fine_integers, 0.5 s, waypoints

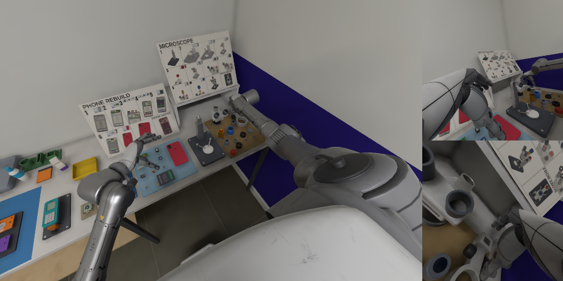R 771 -583 72, 17 -25 -95, 99 4 17, 102, tips 9 -8 134, 26 110 136, 7 110 136, -11 43 71. L 552 -31 222, 19 -65 -73, -80 33 -50, 104, tips 9 10 133, 25 -112 135, 7 -113 135, -11 -113 131. Base. Head -29 50. Camera 123 -39 742, 56 -31 -77, -49 -87 0
77111,-58307,7193,19933,20245,-809,10159,904,-786,13370,2584,10974,13576,679,11010,13553,-1078,4338,7137,55200,-3138,22243,13539,-24266,10650,10370,877,988,13310,2491,-11247,13484,651,-11255,13531,-1136,-11318,13131,0,0,0,-5071,8726

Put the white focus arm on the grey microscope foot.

76953,-58333,5480,19891,20286,-780,10155,921,-725,13437,2579,10936,13584,684,10992,13549,-1076,4325,7123,55218,-3135,22247,13537,-24264,10651,10370,877,987,13311,2492,-11248,13484,651,-11251,13532,-1136,-11318,13131,-4,18,2,-5045,8730
